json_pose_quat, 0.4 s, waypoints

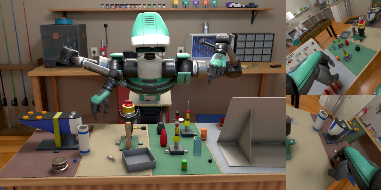R 475 -239 74, -3 -1 -100, 65 -76 -1, 16, tips 15 25 124, 15 69 125, 6 43 74, -10 40 66, -22 39 59. L 398 304 245, -4 -17 -98, -96 26 0, 15, tips 16 -26 124, 15 -68 126, 7 -43 74, -10 -40 66, -21 -39 60. Base. Camera 1652 20 545, -96 -4 -29, -4 100 -1
{"right": {"position": [0.475, -0.239, 0.074], "rotation": [0.001, -0.937, -0.349, 0.017], "gripper": 0.016, "thumb": [0.015, 0.025, 0.124], "index": [0.015, 0.069, 0.125], "middle": [0.006, 0.043, 0.074], "ring": [-0.010, 0.040, 0.066], "little": [-0.022, 0.039, 0.059]}, "left": {"position": [0.398, 0.304, 0.245], "rotation": [0.068, 0.604, -0.792, 0.054], "gripper": 0.015, "thumb": [0.016, -0.026, 0.124], "index": [0.015, -0.068, 0.126], "middle": [0.007, -0.043, 0.074], "ring": [-0.010, -0.040, 0.066], "little": [-0.021, -0.039, 0.060]}, "base": [0.000, 0.000, 0.000]}

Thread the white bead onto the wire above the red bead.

{"right": {"position": [0.527, -0.336, 0.050], "rotation": [-0.005, -0.975, -0.219, 0.026], "thumb": [0.015, 0.026, 0.124], "middle": [0.006, 0.044, 0.074], "ring": [-0.010, 0.040, 0.065], "little": [-0.021, 0.039, 0.059]}, "left": {"thumb": [0.016, -0.027, 0.124], "index": [0.015, -0.068, 0.125], "little": [-0.022, -0.039, 0.059]}}
